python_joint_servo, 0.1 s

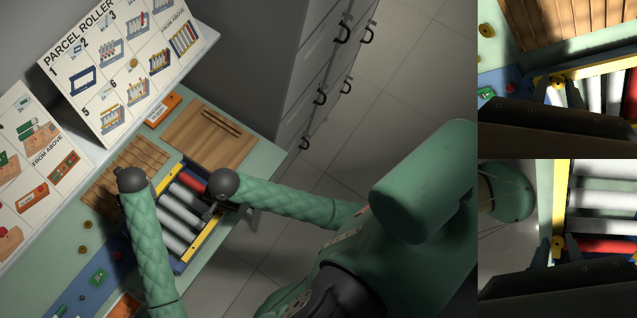R joints 1 3 -34 114 3 -114 103, 504 30 82, 1 -1 -100, 92 39 0, 31. L joints 18 23 -28 101 28 -106 9, 691 199 83, 0 0 -100, -37 -93 -1, 33. Torso joints 934. Base. Camera 129 505 1742, 25 -35 -90, -75 -66 5
right.servo_j([0.024, 0.044, -0.602, 1.997, 0.044, -1.984, 1.791])
right.gripper.move(0.031)
left.servo_j([0.311, 0.393, -0.487, 1.769, 0.493, -1.842, 0.159])
left.gripper.move(0.033)
torso.move(0.934)
base.move(0.000, 0.000, 0.000)

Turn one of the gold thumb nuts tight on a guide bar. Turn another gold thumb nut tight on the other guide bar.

right.servo_j([0.106, 0.153, -0.706, 1.999, 0.195, -1.962, 1.481])
right.gripper.move(0.038)
left.servo_j([0.262, 0.301, -0.379, 1.777, 0.378, -1.887, 0.514])
left.gripper.move(0.038)
